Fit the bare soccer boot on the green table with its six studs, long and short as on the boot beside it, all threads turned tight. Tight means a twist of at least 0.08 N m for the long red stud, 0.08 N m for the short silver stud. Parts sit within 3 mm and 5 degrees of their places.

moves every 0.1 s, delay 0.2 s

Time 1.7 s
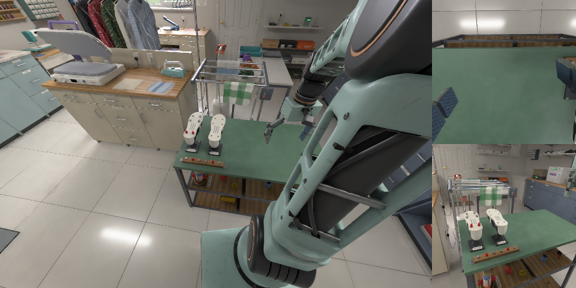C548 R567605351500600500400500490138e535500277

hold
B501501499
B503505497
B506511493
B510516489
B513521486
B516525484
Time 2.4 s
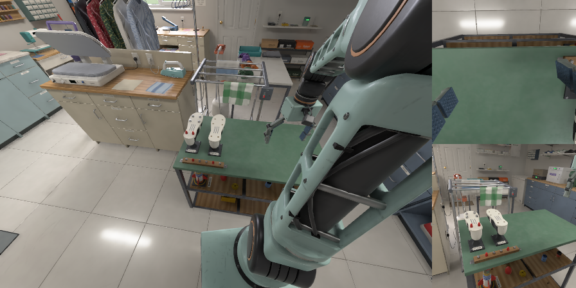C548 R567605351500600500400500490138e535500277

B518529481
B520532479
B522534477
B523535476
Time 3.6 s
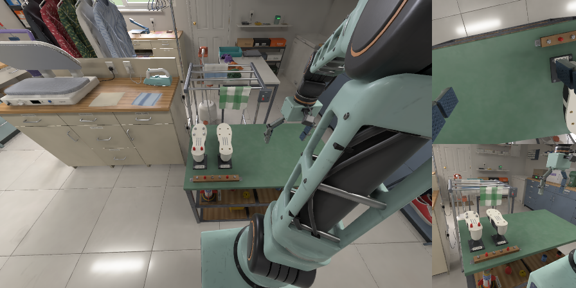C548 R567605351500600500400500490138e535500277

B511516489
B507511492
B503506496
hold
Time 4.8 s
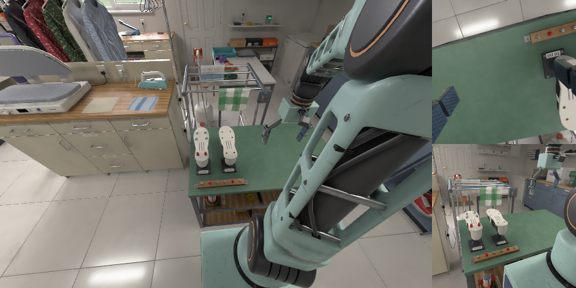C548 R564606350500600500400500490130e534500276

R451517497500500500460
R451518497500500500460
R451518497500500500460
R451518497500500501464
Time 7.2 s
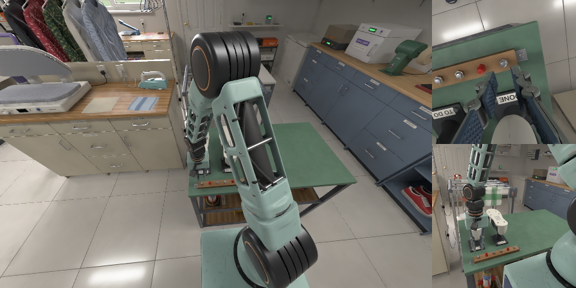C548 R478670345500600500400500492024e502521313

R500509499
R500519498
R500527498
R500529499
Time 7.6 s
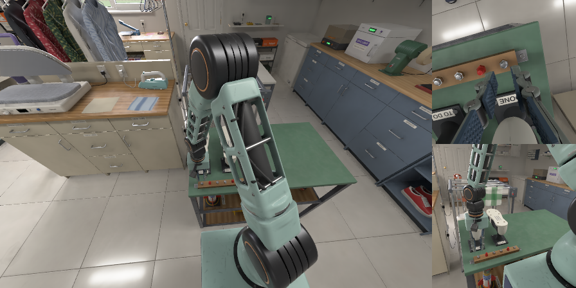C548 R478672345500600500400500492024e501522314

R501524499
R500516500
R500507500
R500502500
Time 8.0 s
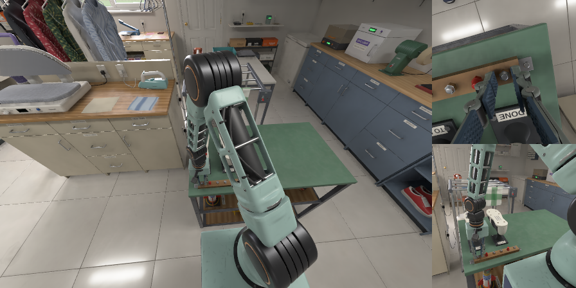C548 R479683344500600500400500492024e497530320

hold
R500500500500500500476
hold
hold
hold
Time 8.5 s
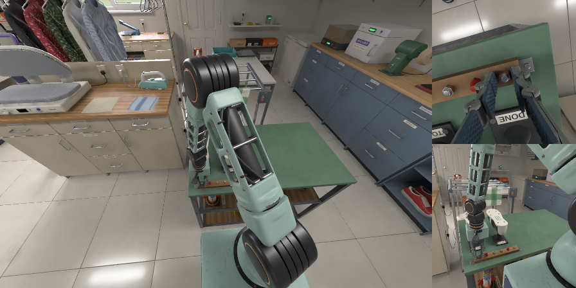C548 R479684344500600500400500492023e496531321

hold
hold
hold
hold
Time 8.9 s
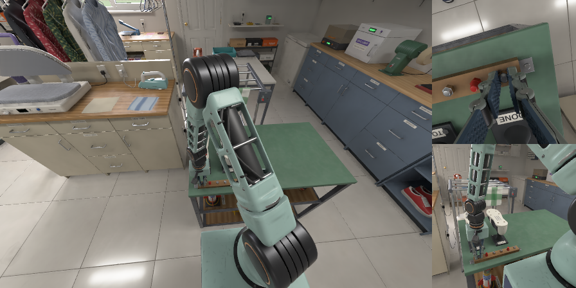C548 R479684344500600500400500492014e496531321

R500493500
R500484500500498500500
R500471500500487500500
R500460500500475500500
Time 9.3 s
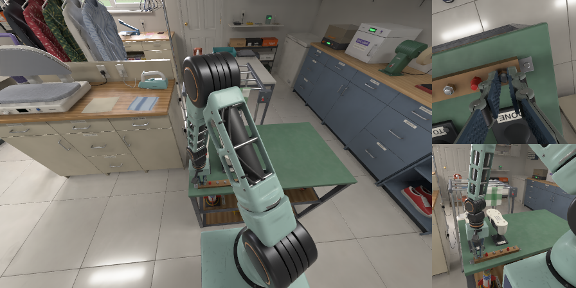C548 R479682344500600500400500491014e496530320

R501451500499466500500
R501447502499461500500
R503446508499458500500
R506448514499457500500
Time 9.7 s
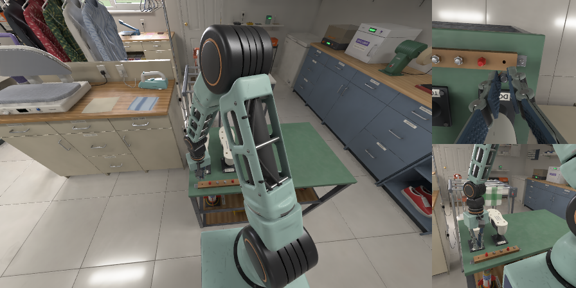C548 R479664344500600500412500453014e506519313

R510455526499457500500
R514465536500458499500
R518480546500457499500
R520493551500457500500
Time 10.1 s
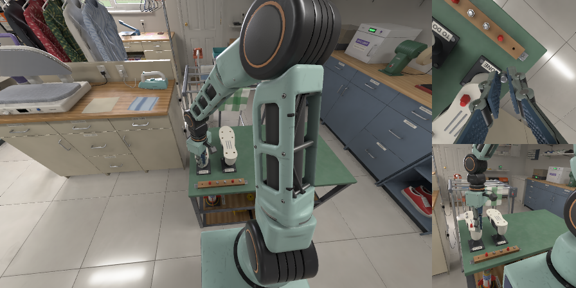C548 R482643353500600500457500410014e521511306

R522500553499457500500
R522501553500458500500
R521501553501458500500
R521501552501457500500
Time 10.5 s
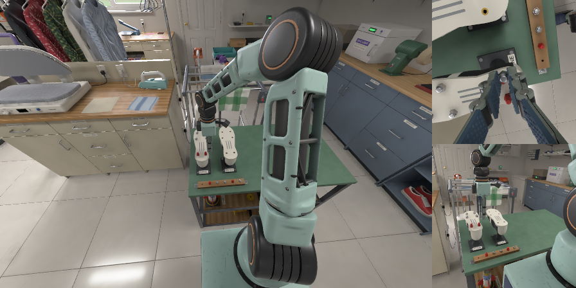C548 R491640374500600499519499402014e531517315

R521501552501457500500
R521500552501457500500
R520500550501457500500
R518500547501457500500
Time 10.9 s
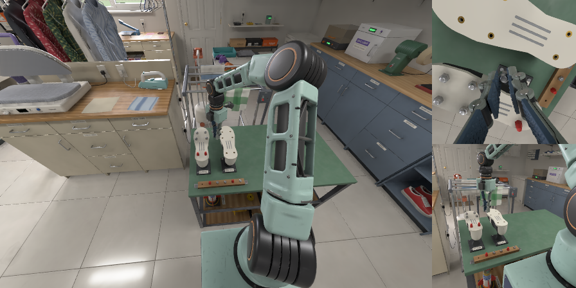C548 R500640397500600499573499432014e540530328

R514501537501457500500
R510501525501460500500
R505502514501475500500
R502503507
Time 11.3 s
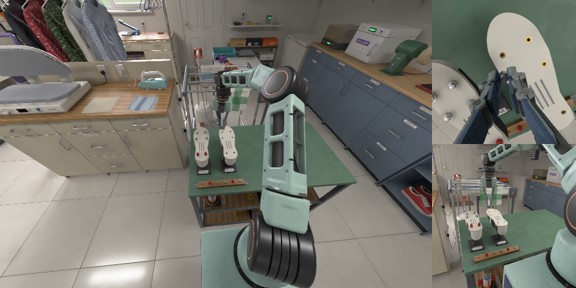C548 R507640414500600499599500489014e543545338

R500503503
R500503501
hold
hold
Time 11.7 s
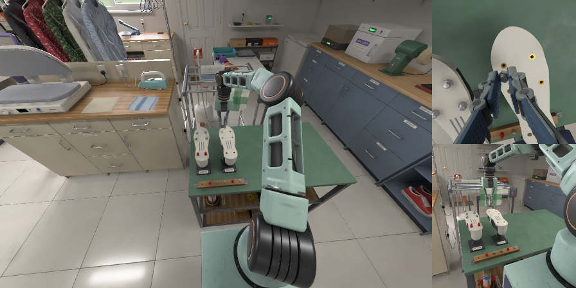C548 R508641418500600500600500503014e544549340

hold
R500508500
R500516501
R500519501500499500500
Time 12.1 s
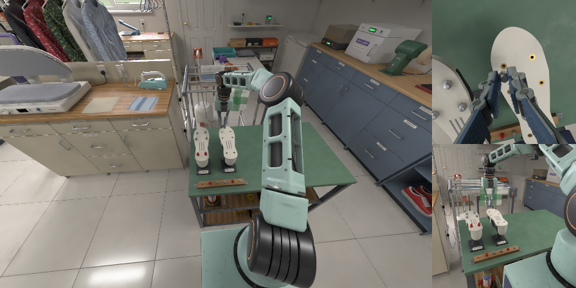C548 R508641418500600500600500503014e544549340

R500515501
R500511500
R500507500
R500505500e503505502
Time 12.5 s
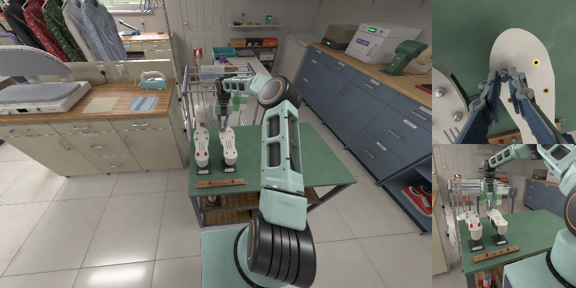C548 R508649418500600500600500504014e544553342

R501504500
hold
R500502500
hold
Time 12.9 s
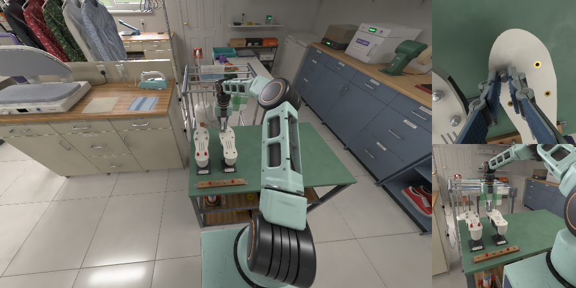C548 R508650418500600500600500504014e544554342

hold
R500502500500523500500
R500502500500547501500
R500502500500556501500
R500501500500557500500
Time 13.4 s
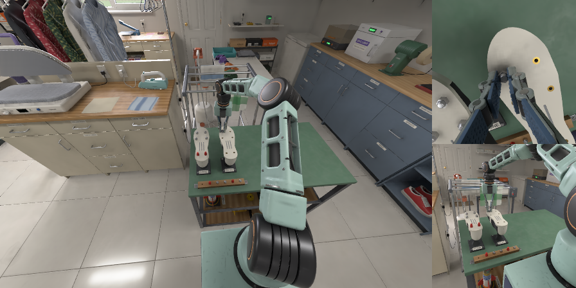C548 R508650418500600500598500481014e544554342

R500501500499557500500
R500501500499556500500
R500501500500556500500
R500501500500556499500
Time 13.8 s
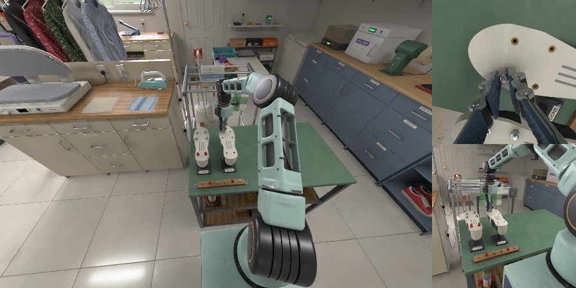C548 R508650418499600500551500414014e539550341

R500501500499556499500
R500501500500556500500
R501500500500556500500e491497499
R500500500499557500500
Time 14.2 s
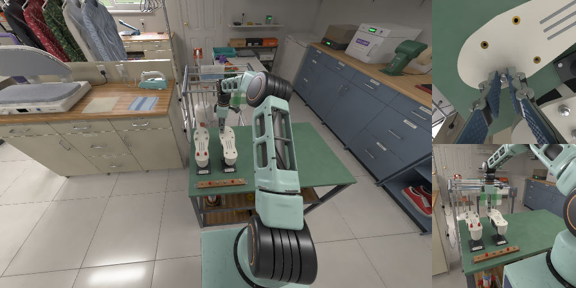C548 R508651418499600500471500404014e534548341

R500500500500557500500
R500500500500556500500
R500500500500556500500
R500500500500556500500
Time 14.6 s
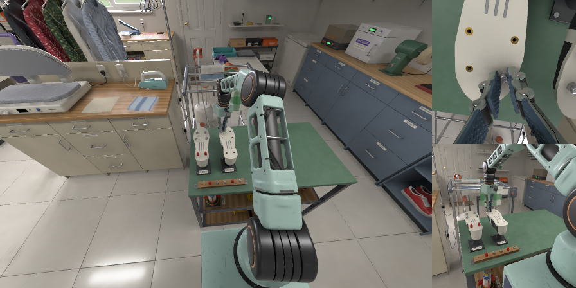C548 R508650418499600500409499458014e529546340

R500500500500556500500
R500500500500556500500
R500499500500555500500
R500499500500555500500
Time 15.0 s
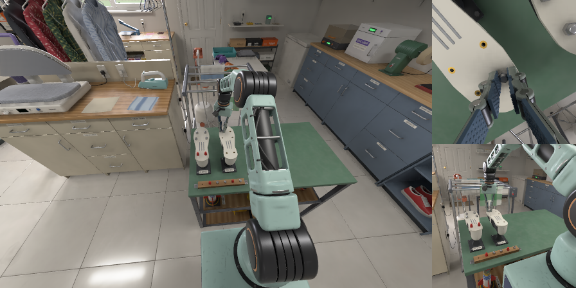C548 R508651418499600500408500540014e523545339

R500499500500557500500
R500499500500557500500
R499499500500556500500
R499499500500555500500e490501499
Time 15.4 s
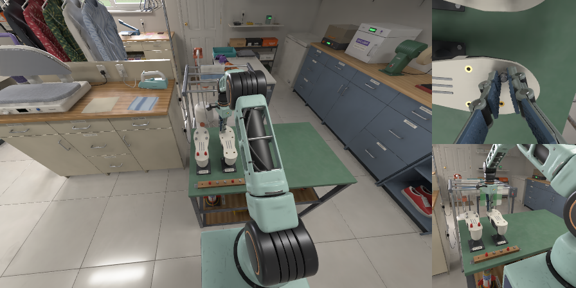C548 R508651418500600500468500595014e517545338

R499499500500555500500
R499499500500557500500
R499498500500556500500
R499498501500556500500
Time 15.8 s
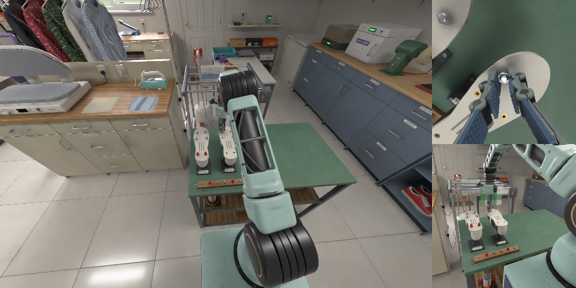C548 R508651418499600500548501588014e512546338

R500498501500556500500
R500498501500552500500
R499498501500532500500
R499498501501512500500
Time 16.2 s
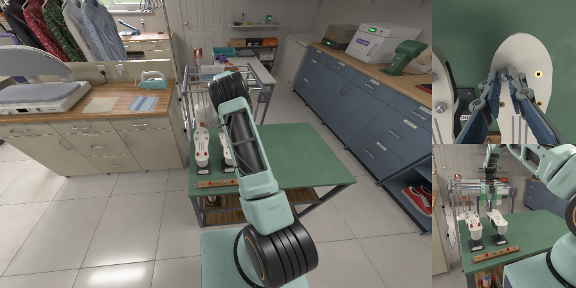C548 R508651418499600499597501523014e507547337

hold
R500498501
R500500500500500500500
hold
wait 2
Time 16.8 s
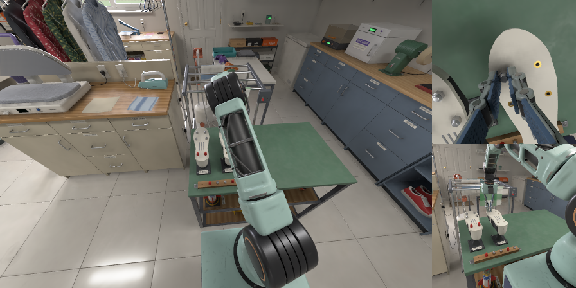C548 R508651418499600500600501502014e505548337

R500500500500500500500
hold
hold
hold
R500500500500500500510
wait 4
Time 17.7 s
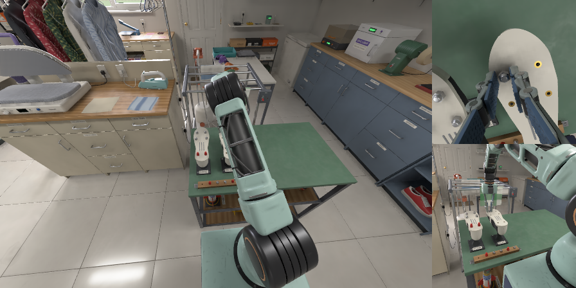C548 R508651418499600500600501502024e505548337

R500500500500484500500
R500499500500462500500
R500498501500448500500
R500498501500444500500
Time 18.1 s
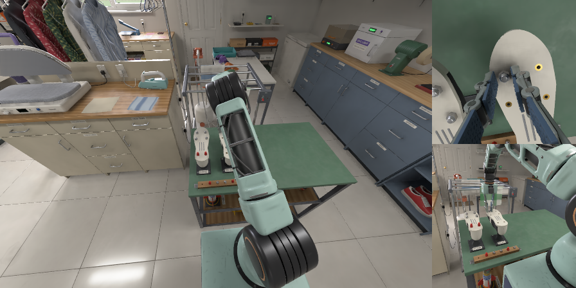C548 R508651418500600500598501519024e505548337

R500500500500444500500
R500500500500444500500
R500500500500444500500
R500500500500444500500
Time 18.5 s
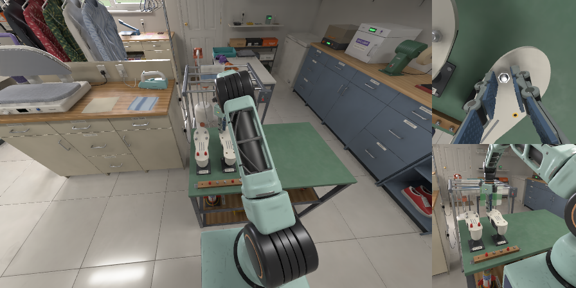C548 R508650418500600500552500585024e510546337

R500501499500444500500
R501500500500444500500
R501500500500444500500
R500500500499444501500
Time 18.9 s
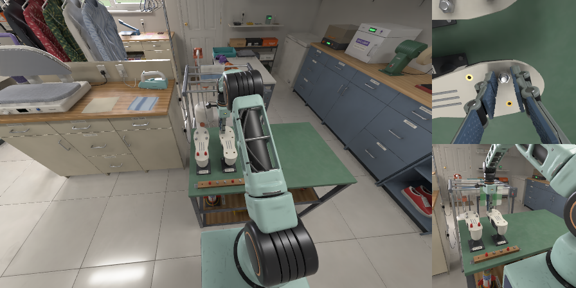C548 R508651418500600500472500596024e515545338

R499500500499444500500
R500500500500444500500
R500500500500444500500
R500500500500444500500
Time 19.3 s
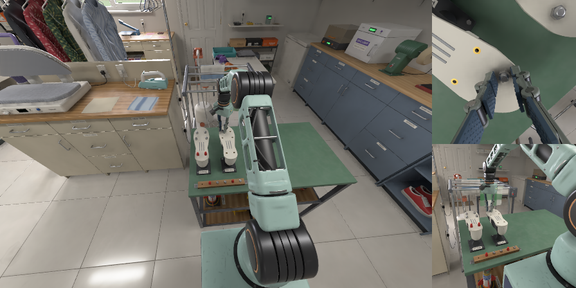C548 R508650418500600500410500543024e521545339

R500500500500444500500
R500501499500444500500
R500500500500444500500
R500500500499444500500
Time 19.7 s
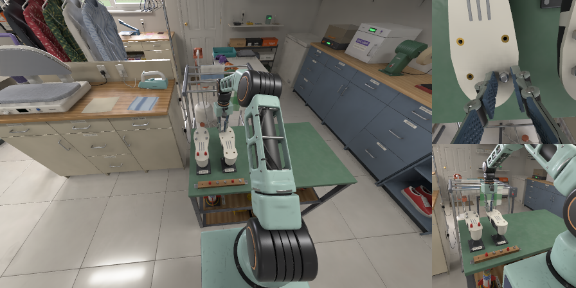C548 R508650418500600500408500462024e526545339

R500500500499444500500e516506502
R500501500500443500500
R501500500500445500500
R500500500500444500500
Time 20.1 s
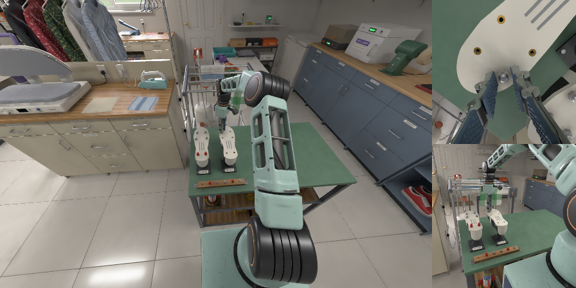C548 R508650418500600500467500406024e532547340

R499501500500444501500
R500501500500444501500
R500500500500444500500
R499500500500444500500
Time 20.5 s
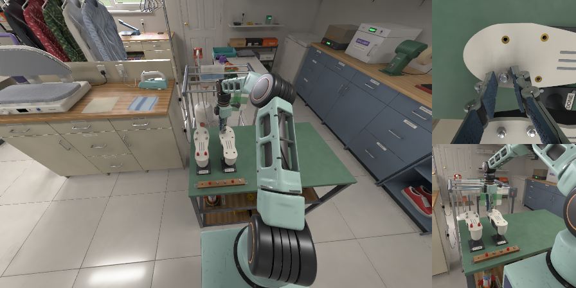C548 R508650418499600500548500412024e538550341

R500500500500444500500
R500500500500444500500
R500500500500458500500
R500500500500481500500
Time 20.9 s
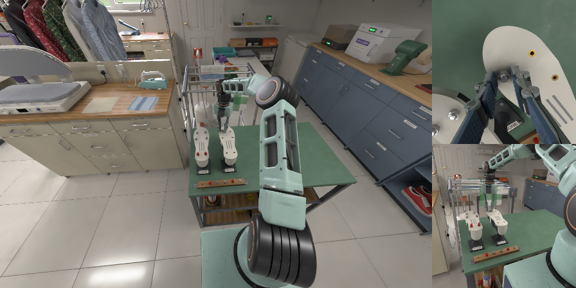C548 R508650418500600500597500477024e542552342

hold
hold
R500500500500500500476
hold
hold
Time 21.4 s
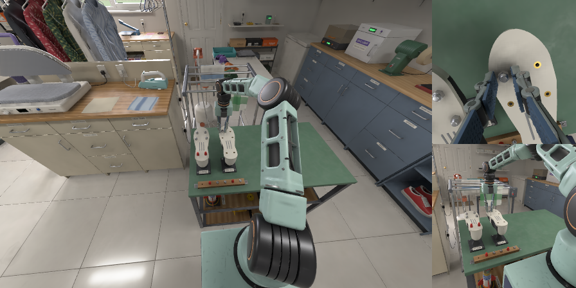C548 R508650418500600500600500504024e543554342

hold
R500500500
hold
hold
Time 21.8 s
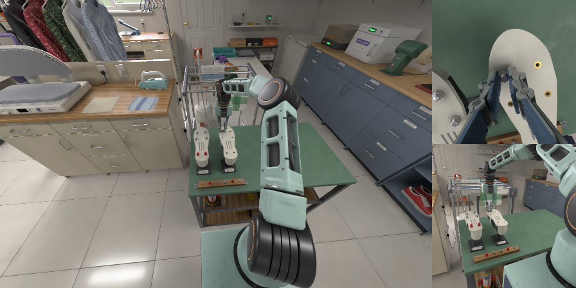C548 R508650418500600500600500504014e543554342

R500500500500515500500
R500500500500537500500e497497499
R500500500500552500500
R500500500500556500500
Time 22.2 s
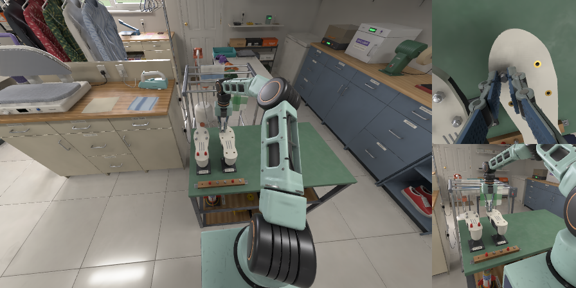C548 R508650418500600500600500496014e543553342

R500500500500556500500
R500500500500556500500
R500500500500556500500
R500500500500556500500
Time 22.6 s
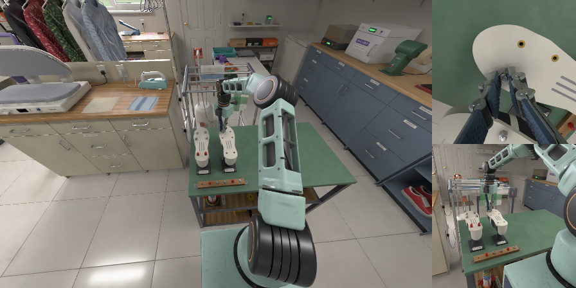C548 R508651418499600500567500425014e540551342

R500500500500556499500
R500500500500556499500
R500500499500556500500
R500500499500556500500
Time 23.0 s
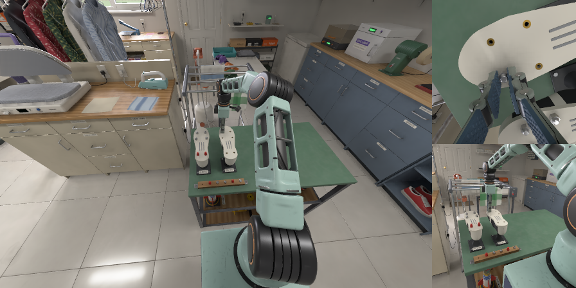C548 R508651418499600500489500401014e534548341

R500500499500556500500
R500500499500556500500e490498499
R500500499499556500500
R500500499499556500500
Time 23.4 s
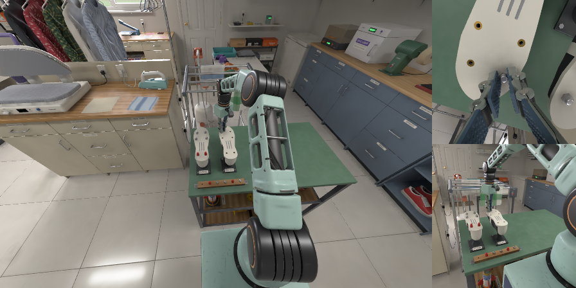C548 R508651418499600500419500442014e529546340

R500500499500555500500
R500500499500556500500
R500500499499556500500
R500500499499556500500
